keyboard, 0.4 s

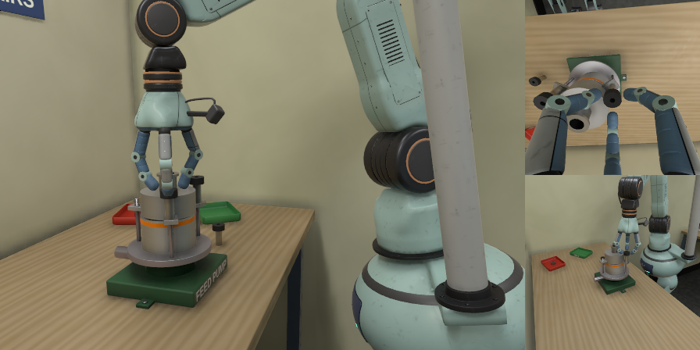R -156 151 655, 0 100 0, -75 0 -66, 38, tips 0 -27 147, 24 13 147, -23 14 146. Base. Camera 356, 0 20 98, 100 0 0

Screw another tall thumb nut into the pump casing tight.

> q51
